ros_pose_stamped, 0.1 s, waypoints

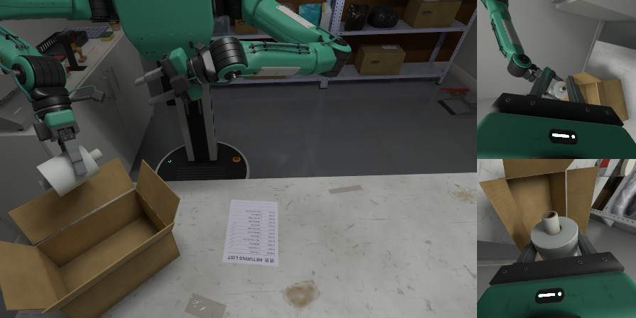R 737 -112 282, 53 24 -81, 56 61 56, 74. L 573 26 374, 4 -94 -33, 4 33 -94, 43. Camera 1160 249 698, -73 -2 -69, 1 100 -3
right_pose: {position: {x: 0.7370, y: -0.1123, z: 0.2820}, orientation: {x: 0.377, y: 0.873, z: 0.228, w: 0.208}}
right_gripper: {position: 0.0745}
left_pose: {position: {x: 0.5733, y: 0.0258, z: 0.3744}, orientation: {x: 0.007, y: 0.816, z: -0.577, w: 0.029}}
left_gripper: {position: 0.0427}

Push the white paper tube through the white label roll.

right_pose: {position: {x: 0.7905, y: -0.1052, z: 0.2719}, orientation: {x: 0.404, y: 0.894, z: 0.089, w: 0.173}}
right_gripper: {position: 0.0645}
left_pose: {position: {x: 0.5725, y: 0.0257, z: 0.3748}, orientation: {x: 0.009, y: 0.816, z: -0.577, w: 0.035}}
